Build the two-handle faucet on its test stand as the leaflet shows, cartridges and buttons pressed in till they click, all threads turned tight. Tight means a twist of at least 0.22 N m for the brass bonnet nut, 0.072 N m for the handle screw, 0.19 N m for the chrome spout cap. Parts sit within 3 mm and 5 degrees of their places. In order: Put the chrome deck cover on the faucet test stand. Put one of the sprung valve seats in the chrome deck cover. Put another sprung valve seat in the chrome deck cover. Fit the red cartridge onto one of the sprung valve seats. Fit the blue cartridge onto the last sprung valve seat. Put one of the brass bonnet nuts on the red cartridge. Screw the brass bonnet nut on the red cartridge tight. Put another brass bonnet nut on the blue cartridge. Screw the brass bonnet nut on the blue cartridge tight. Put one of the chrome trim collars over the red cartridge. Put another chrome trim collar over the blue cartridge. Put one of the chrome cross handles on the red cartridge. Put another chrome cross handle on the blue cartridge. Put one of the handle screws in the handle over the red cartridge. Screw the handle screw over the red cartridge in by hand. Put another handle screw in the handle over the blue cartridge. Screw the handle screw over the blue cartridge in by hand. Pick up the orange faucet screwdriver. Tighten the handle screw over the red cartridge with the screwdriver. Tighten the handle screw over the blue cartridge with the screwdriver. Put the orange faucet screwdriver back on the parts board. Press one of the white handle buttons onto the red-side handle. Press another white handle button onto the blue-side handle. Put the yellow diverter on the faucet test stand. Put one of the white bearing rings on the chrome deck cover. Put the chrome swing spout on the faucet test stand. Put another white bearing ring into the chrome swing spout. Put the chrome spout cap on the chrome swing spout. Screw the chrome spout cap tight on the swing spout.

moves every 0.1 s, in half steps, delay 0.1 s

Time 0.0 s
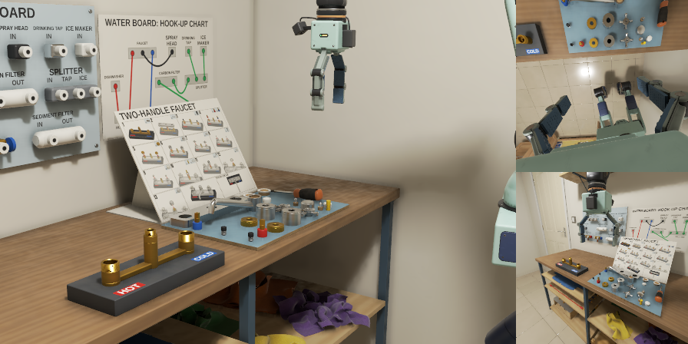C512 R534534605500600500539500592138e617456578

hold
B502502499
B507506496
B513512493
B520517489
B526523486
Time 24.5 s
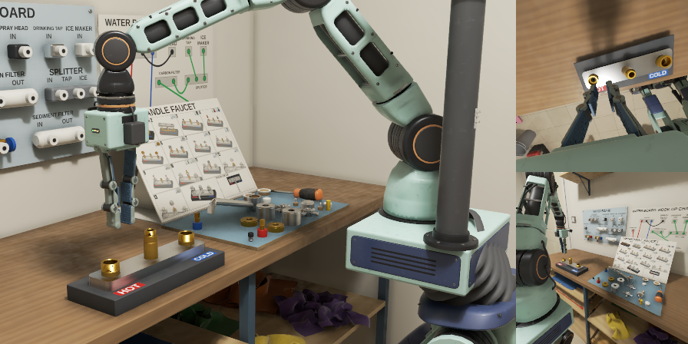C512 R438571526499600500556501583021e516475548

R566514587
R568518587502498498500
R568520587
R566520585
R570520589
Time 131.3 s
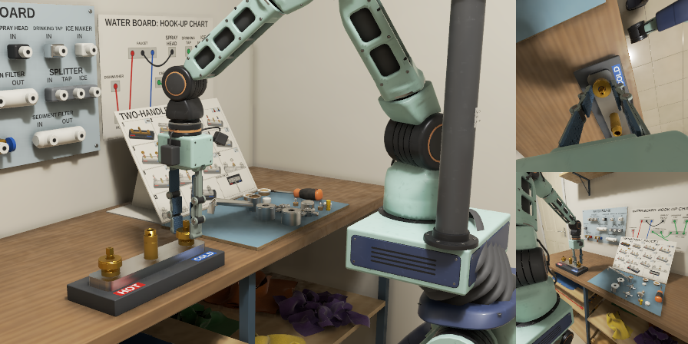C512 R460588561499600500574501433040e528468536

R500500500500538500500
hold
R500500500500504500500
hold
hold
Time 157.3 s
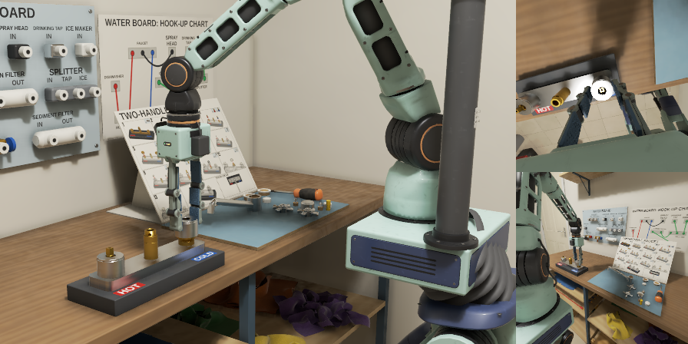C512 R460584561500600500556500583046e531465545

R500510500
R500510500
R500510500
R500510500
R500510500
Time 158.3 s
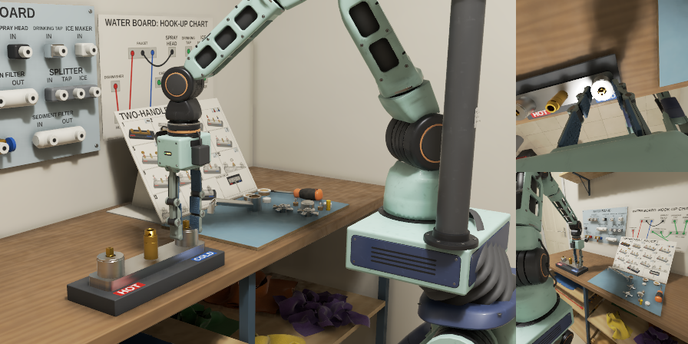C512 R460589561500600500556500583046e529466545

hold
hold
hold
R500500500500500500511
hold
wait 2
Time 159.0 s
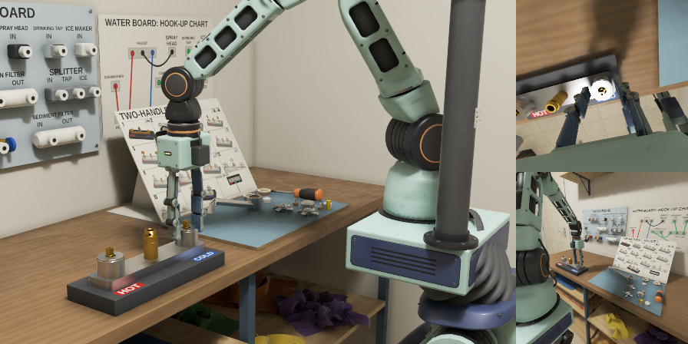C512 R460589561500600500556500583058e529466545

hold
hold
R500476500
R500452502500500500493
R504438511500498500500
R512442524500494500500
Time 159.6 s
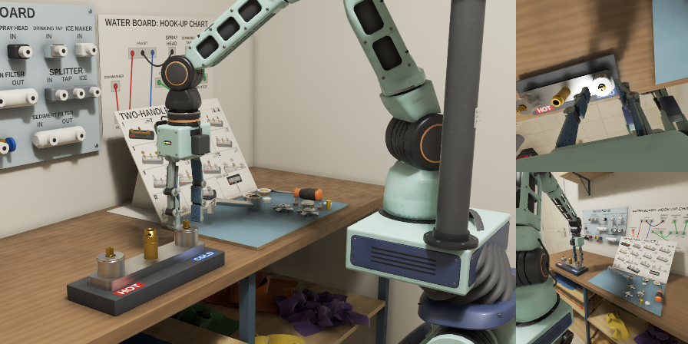C512 R461582562500600500556500583054e531465546

R529468552500488500500
R543498577500482500500
R547512590500478500500
R547514590500478498500
R549514590500478498500
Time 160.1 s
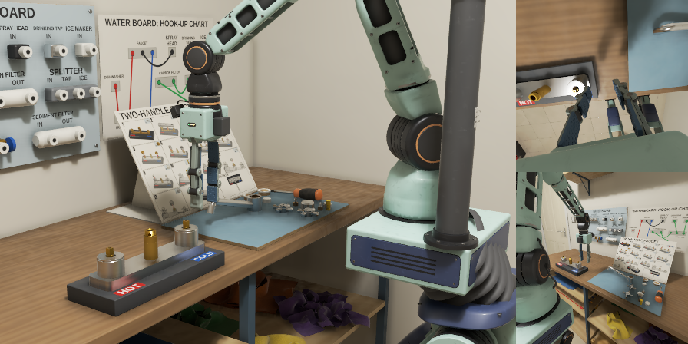C512 R470577579499600500543501590051e539460552

R549514592500480500500
R547512590500480500500
R549514588500480498500
R549514590502478498500
R549514590502478500500e493506527
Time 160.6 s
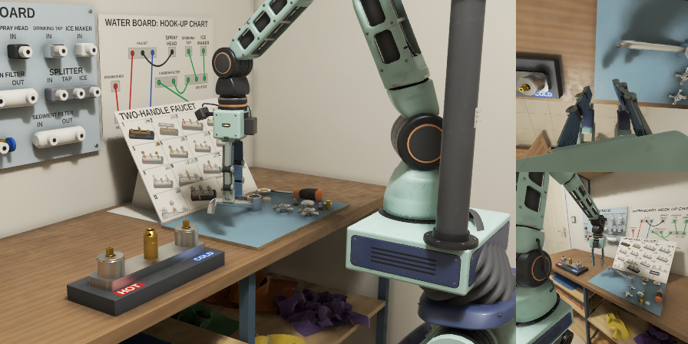C512 R484581604500600499524501597050e541460561

R547514590500480500500
R549514590500480500500
R547512590502480500500
R547512590502478500500
R549514590502478500500
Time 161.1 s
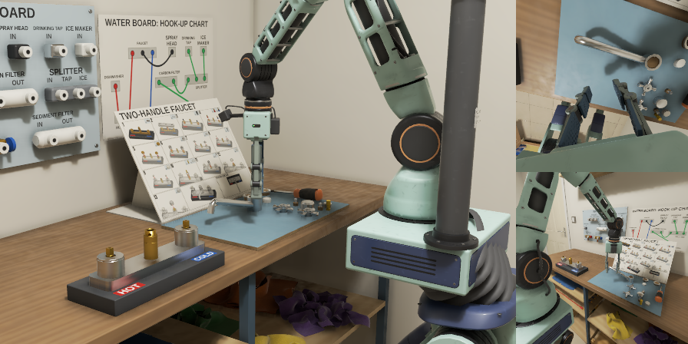C512 R497585629499600499504501600051e539462571

R547514590502480500500
R549514590502480498500
R546516585500480498500
R534526563500484500500e486522542
R522536538502490500500
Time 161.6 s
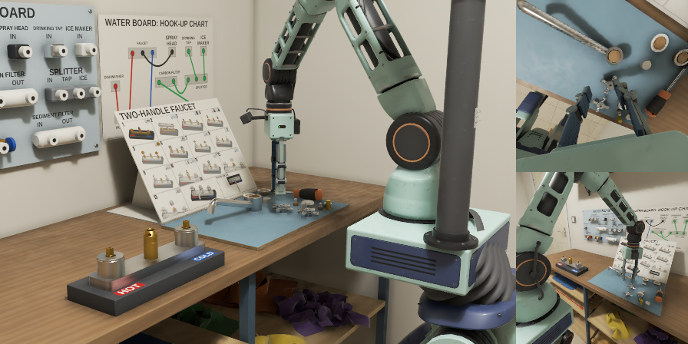C512 R510589652500600499485501599051e537467586

R507526516
R501508504
hold
hold
R502516498502496500500
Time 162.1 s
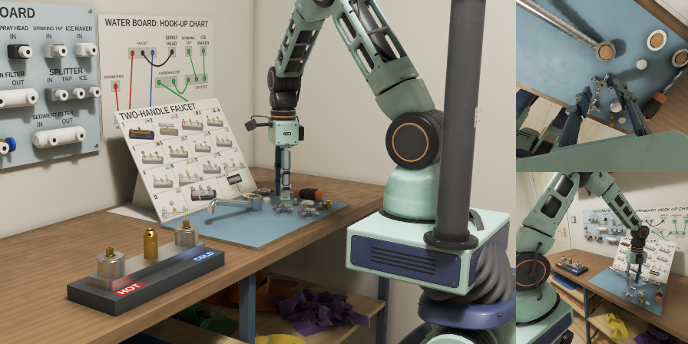C512 R511593655500600500482500598051e534470590

R502532498502492500500
R502540498
R500536500
R500522500
hold
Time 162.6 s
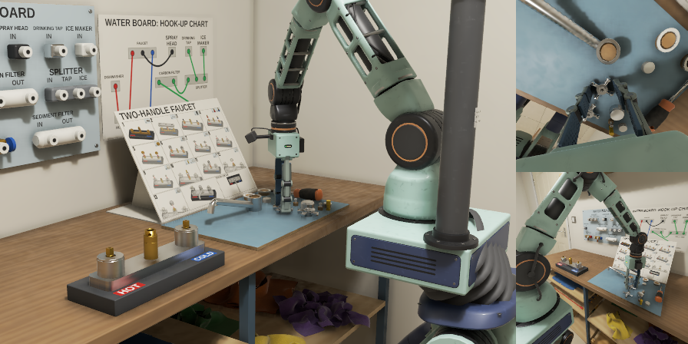C512 R512602655500600500479500598051e533473593

hold
R500500500500500500460
R500500500500500500460
R500500500500500500460
R500500500500500500460
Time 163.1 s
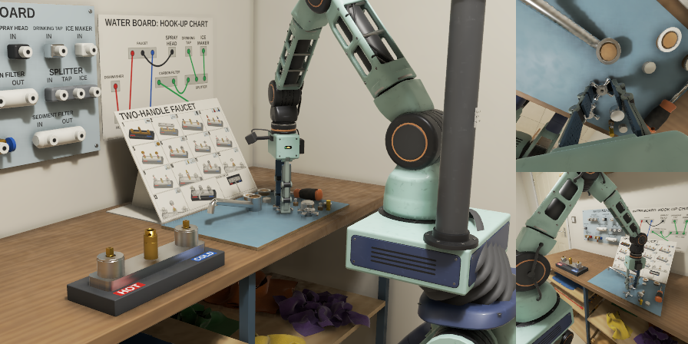C512 R512602655500600500479500598039e532473593

R500500500500500500490
R500500500500500500490
R500500500500500500490
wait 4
R498474498
R494452489
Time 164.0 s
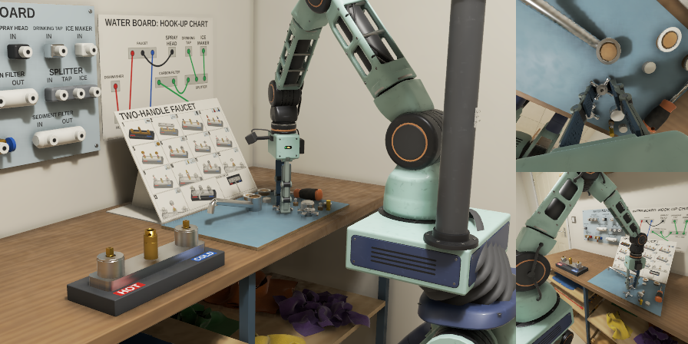C512 R512601655500600500479500598038e532473593

R476448461
R459460434
R448470416
R447478411
R447482411
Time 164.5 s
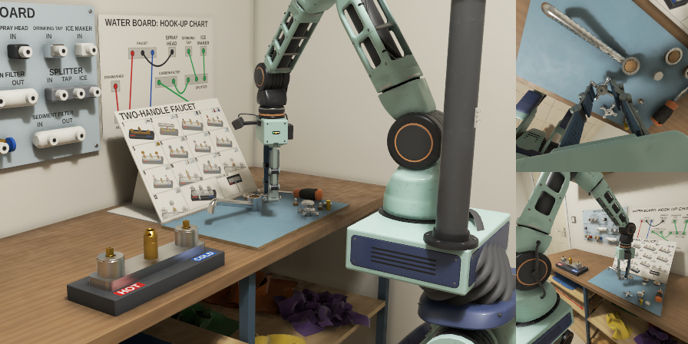C512 R503590640500600501479499598038e536466581

R447482409
R447482411
R447480411e504490456
R445480409
R445482409
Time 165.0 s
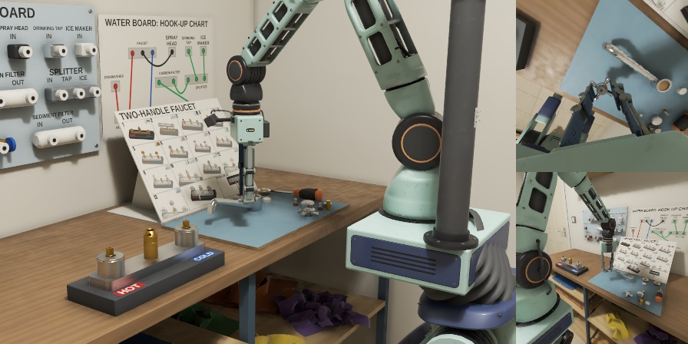C512 R488585616500600501479499598038e538462569

R445482411
R447482411
R447482411498502500500
R447482411
R447482411
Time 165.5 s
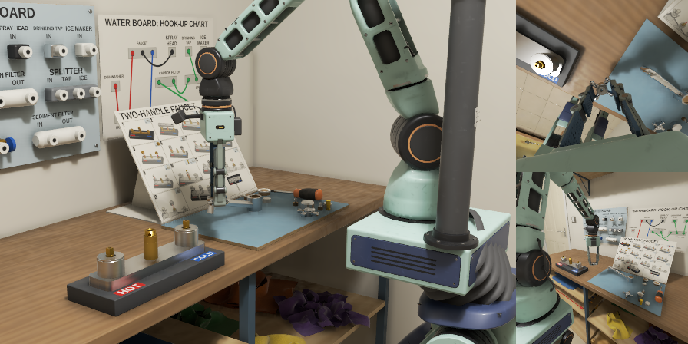C512 R473580591500600500480500598038e538461560

R445482409
R445482409
R445482411500500502500
R447482411e480512466
R447482411e476516465
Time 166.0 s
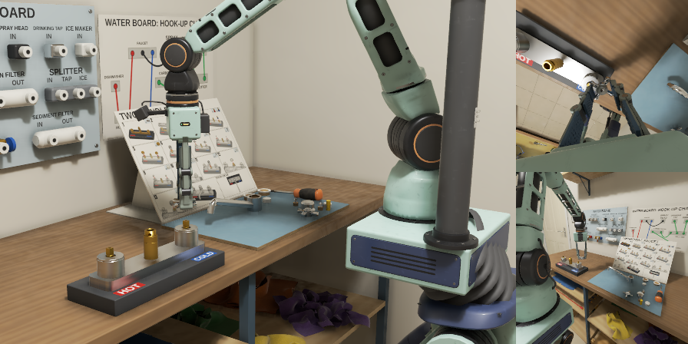C512 R458575567500600501480499598038e534463553

R447482411e473518469
R447482411e471520468
R447482411
R445482409
R447484411
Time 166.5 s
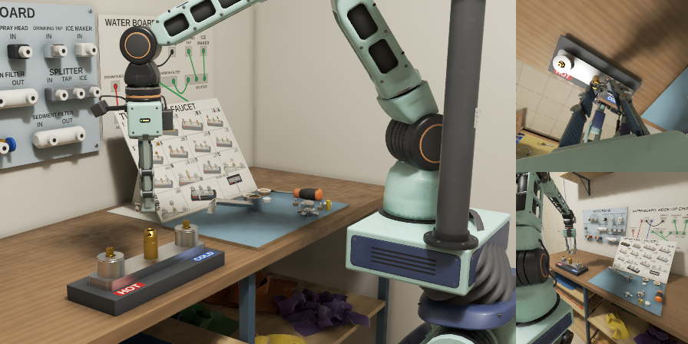C512 R443570542500600500480500598038e526468543

R449488412
R450506416
R452526425498502502500
R470546452
R488552478
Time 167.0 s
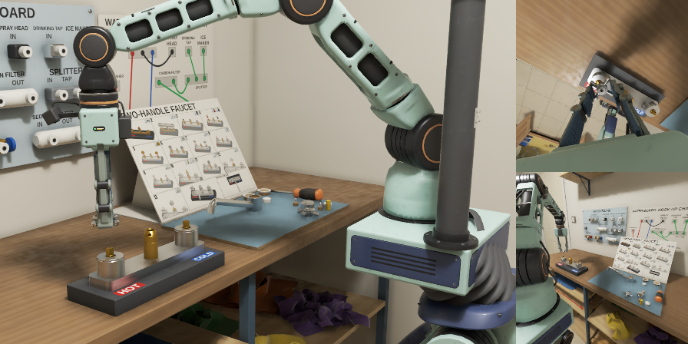C512 R429572520501600500481500598038e514479534

R497534493
hold
hold
hold
hold
R504500503500498500500
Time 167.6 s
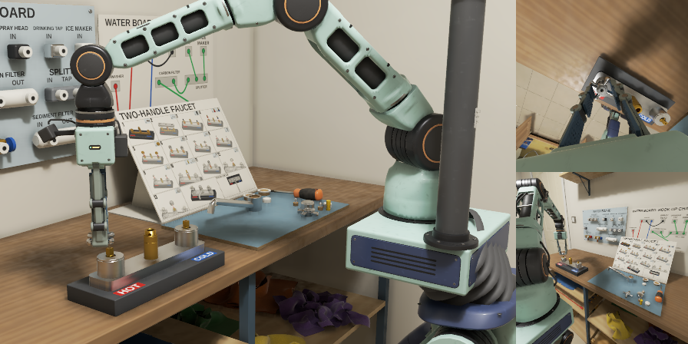C512 R429578518500600499481500598038e512482533

R510500502502496498500
R512500502502496498500
R510500502500496500500
R508500503500496500500
R508500503
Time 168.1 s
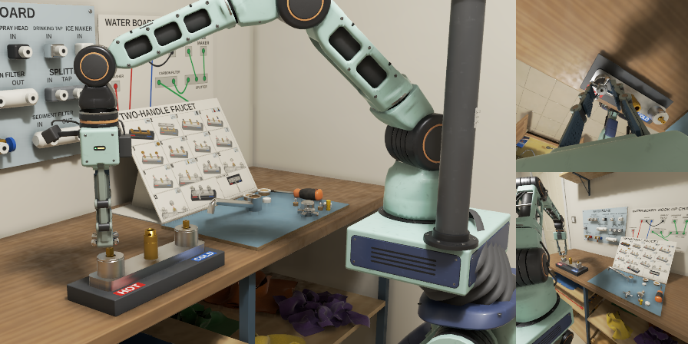C512 R431578519500600500478500598038e513481533

R506502501
R504502501500498500500
R502504500
R502508500
R500510500
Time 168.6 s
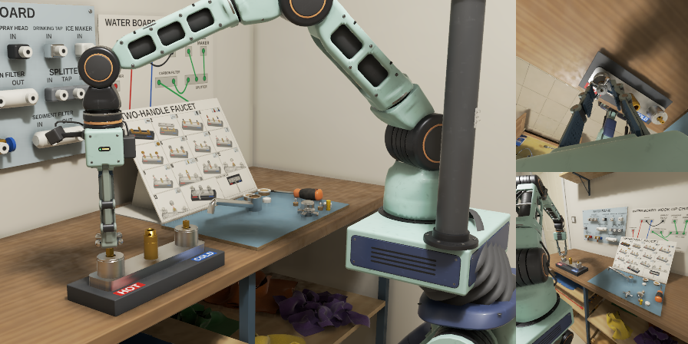C512 R432579519500600500476500597038e514480533

R500512500
R500510500
R500512500
R500512500
R500510502
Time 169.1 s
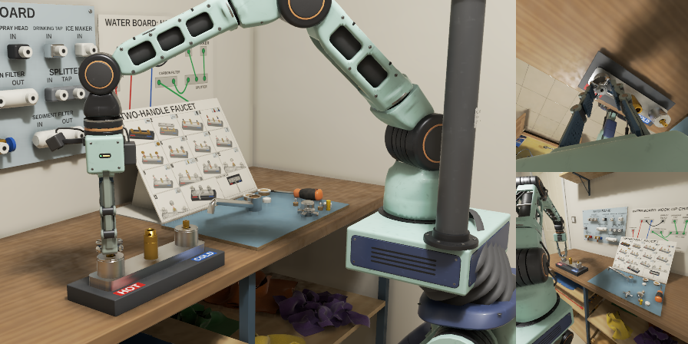C512 R432582519500600500476500597038e513481533

R500510502
R500510502
R500510500
R500500500
hold
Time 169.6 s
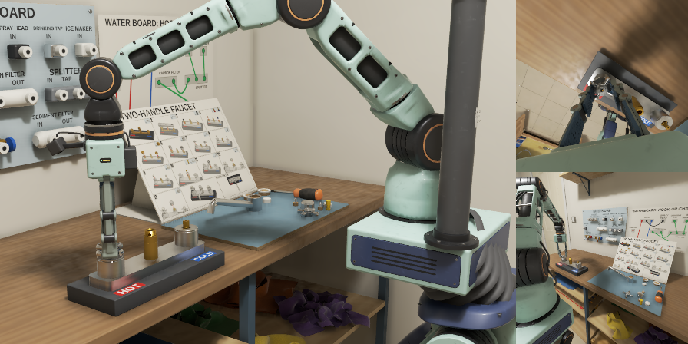C512 R432583519500600500476500597038e512481533

hold
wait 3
R500500502500500500511
hold
hold
hold
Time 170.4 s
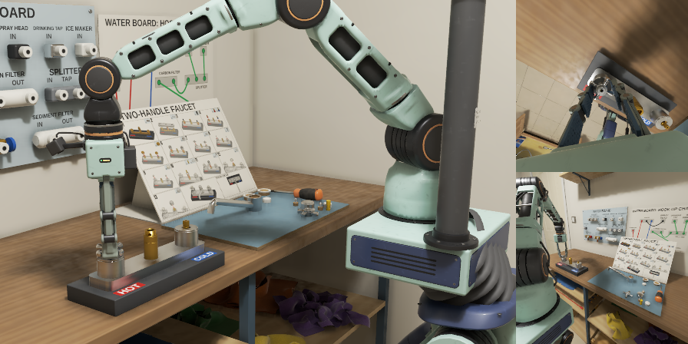C512 R432583519500600500476500597046e512481533

hold
hold
R500476498
R502450502
R513438519500506500503
R528444539500514500503
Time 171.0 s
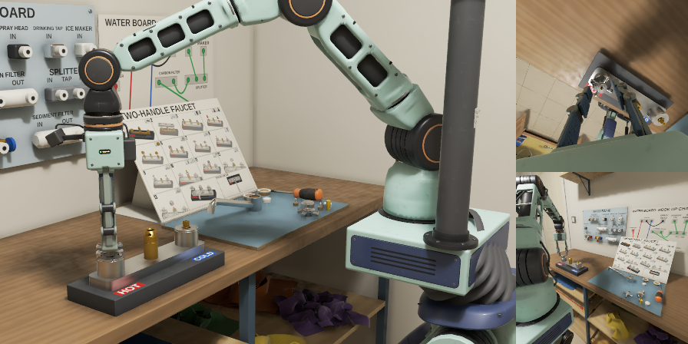C512 R432578519500600500476500597049e514480533

R546470561500522500500
R558496575500528498500
R562510584500532498500
R562512584500530498500
R564512586500530498500
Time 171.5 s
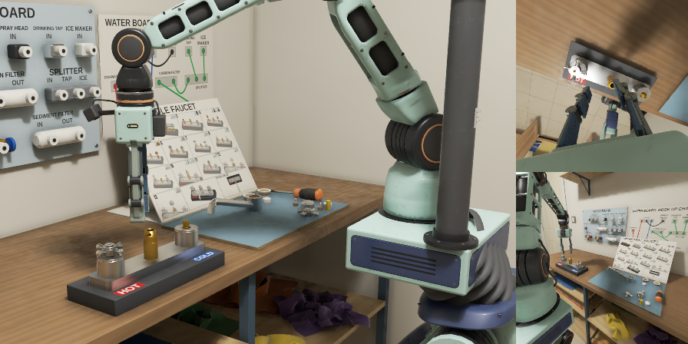C512 R445572536500600500497500600052e526469541

R563512582500530498500
R562512584502532500500
R562512584502530500500
R562512584500530498500
R562512586500530498500e529486517
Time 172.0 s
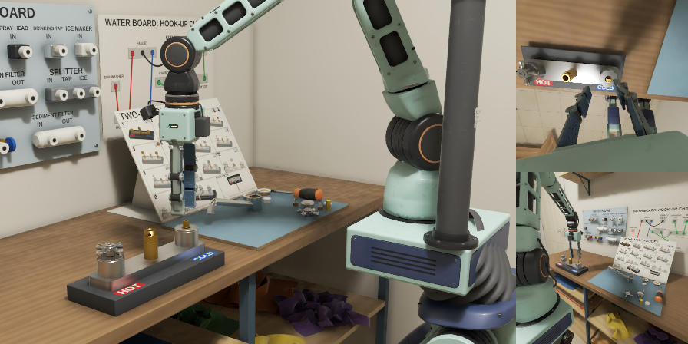C512 R462575559500600500526500597052e537461549

R562512584502530498500
R563512582502530498500
R562512584500530498500
R564514586500530500500
R563514582502530500500
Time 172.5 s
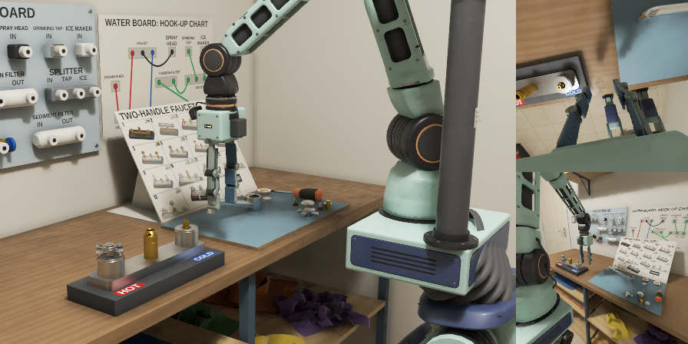C512 R479579582500600500553500585052e545458555

R561512582502530498500
R560512584500530498500
R562512584500530498500
R564512584502532498500
R564512584502530498500
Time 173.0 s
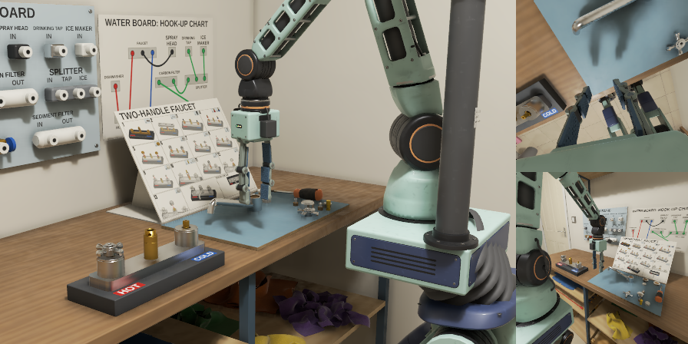C512 R496582605500600499574500567052e548457561

R562514584502530500500
R560514584502530500500e477510524
R562512584502530498500
R560512584500530498500
R564514584500532500500
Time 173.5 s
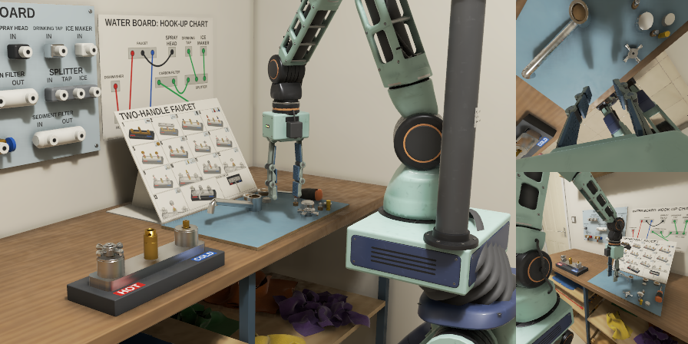C512 R514586628500600500590500543052e544459568

R559516579502528500500
R546524561502522498500
R526534535502514498500
R511524516
R503508505
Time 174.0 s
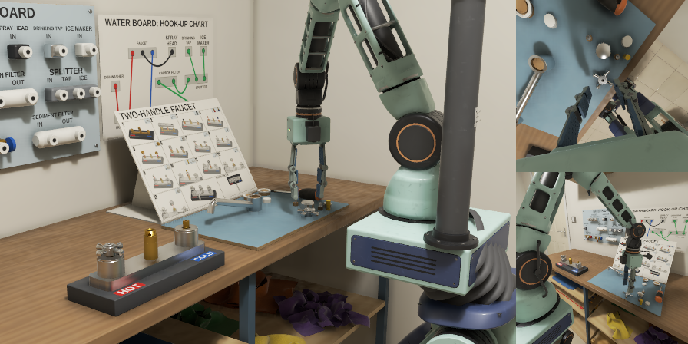C512 R527592646501600499598500521052e537465580

hold
hold
hold
R498518500500502500500
R498536502500504502500
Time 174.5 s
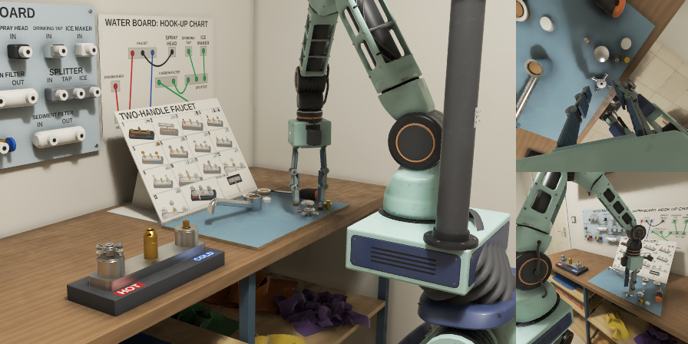C512 R528593646501600500598499521052e536465581

R498544502
R500538502500502500500
R500522500
hold
R500500498
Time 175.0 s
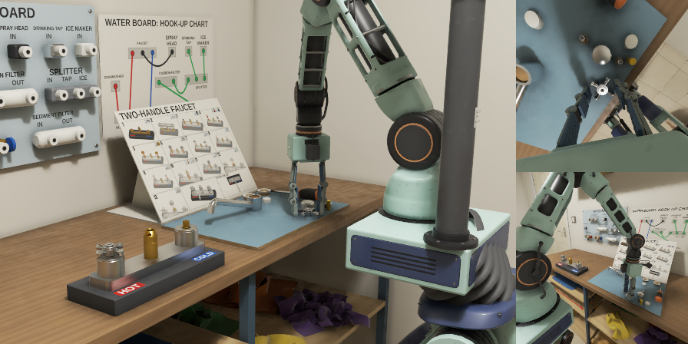C512 R527602647501600500598500518052e532469586

R500500498500500500460
R500500500500500500460
R500500500500500500460
R500500500500500500460
R500500500500500500490
